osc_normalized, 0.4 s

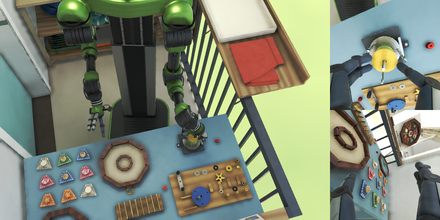R 391 -169 153, 99 7 -14, 16 -26 95, 126, tips 0 -75 146, 12 74 147, -12 74 147. L 389 337 91, -1 -2 -100, 15 99 -2, 51, tips 0 34 138, 12 -35 140, -12 -34 140. Base. Camera 1023 140 1674, -45 2 -89, -1 100 3

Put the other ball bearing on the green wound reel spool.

[0.000, 0.000, 0.000, 0.000, 0.000, 0.000, -1.00, 0.000, 0.000, 0.000, 0.000, 0.000, 0.000, 0.000, 0.000, 0.000, 0.413, 0.223, 0.116, -0.004, -0.003, 0.083, 0.40, 0.000, 0.004, -0.030, 0.000, 0.001, -0.030, 0.000, 0.001, -0.030, 0.000, 0.000, 0.000]
